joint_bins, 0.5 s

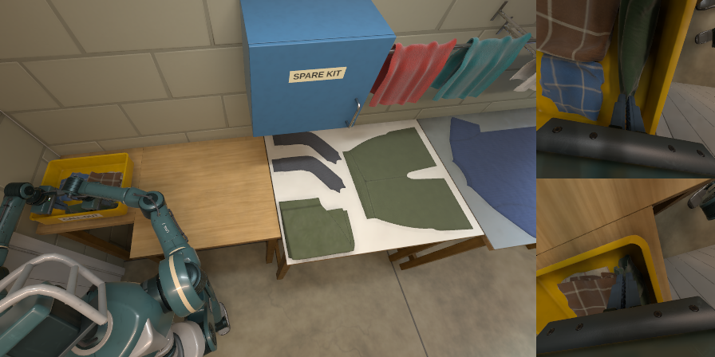R joints 85 -3 -80 52 -107 93 -10, 575 26 69, 11 -4 -99, -89 45 -12, 3. L joints 86 22 -80 49 81 -87 -90, 644 200 71, 11 -5 -99, -89 44 -12, 4. Torso joints 323. Base. Camera -136 -386 1080, 42 -25 -87, -47 -88 2

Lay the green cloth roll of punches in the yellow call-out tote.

128 128 128 127 128 128 127 0 127 129 128 129 128 128 128 0 128 128 128 128
